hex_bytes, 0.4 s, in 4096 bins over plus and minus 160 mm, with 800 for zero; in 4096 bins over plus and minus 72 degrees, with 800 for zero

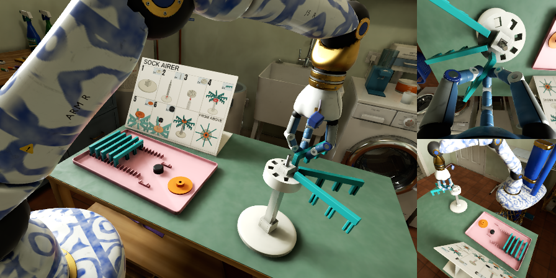R 234 281 432, 3 100 0, -57 2 82, 5, tips 0 -15 146, 6 5 144, -7 5 144. Camera 514, 4 53 85, 100 -8 0

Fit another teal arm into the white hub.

8048038477F18047F2F37800800800800800800800800800
